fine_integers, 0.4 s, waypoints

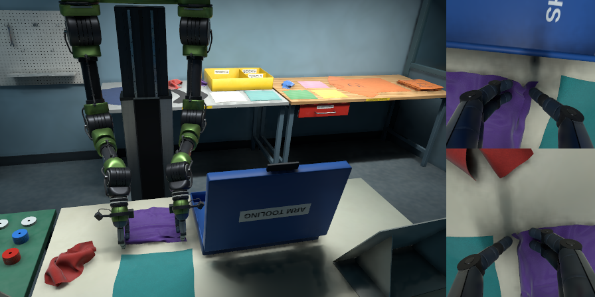R 559 -113 20, 0 0 -100, -100 3 0, 26, tips 0 -22 145, 12 22 146, -12 21 147. L 557 98 21, 0 0 -100, 100 1 0, 26, tips 0 22 145, 12 -21 146, -12 -21 146. Base. Camera 1541 12 864, -87 21 -44, 22 98 3
55895,-11280,2024,-21908,22502,50,2641,0,-2214,14532,1152,2157,14644,-1152,2118,14662,55652,9754,2086,22091,22317,-57,2596,0,2213,14531,1151,-2099,14649,-1152,-2088,14634,0,0,0

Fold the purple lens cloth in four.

55860,-11302,3967,-21907,22502,49,3966,0,-2914,14532,1152,2757,14644,-1152,2818,14662,55602,9730,3936,22115,22342,-97,3970,0,2913,14530,1152,-2799,14649,-1151,-2788,14634,0,46,3
